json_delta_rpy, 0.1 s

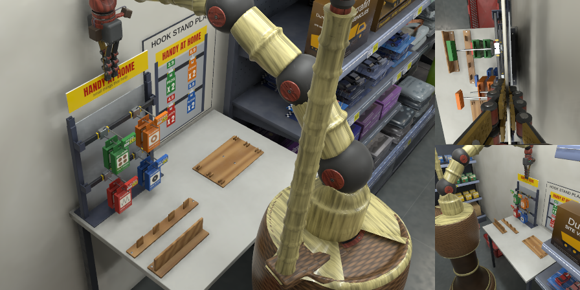R 741 278 517, 0 0 -100, 95 31 0, 3. Camera -554 788 1447, 61 -44 -66, -54 -84 6

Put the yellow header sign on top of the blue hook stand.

{"arm": {"grip": 0.00}}
